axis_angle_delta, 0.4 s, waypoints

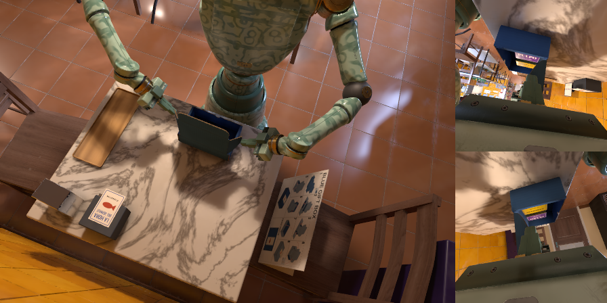R 397 -234 891, 20 74 -64, -97 26 -1, 0. L 474 50 892, -20 -75 -63, 97 -25 -1, 0. Base. Camera 943 -21 1857, -40 1 -92, -16 98 8

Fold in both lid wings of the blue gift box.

right position: 4.6 -1.5 -0.1; rotation: 0.58 0.38 0.72 0.1; gripper: 3.9
left position: 4.9 -1.1 0.0; gripper: 3.8
base: 0.0 0.0 0.0
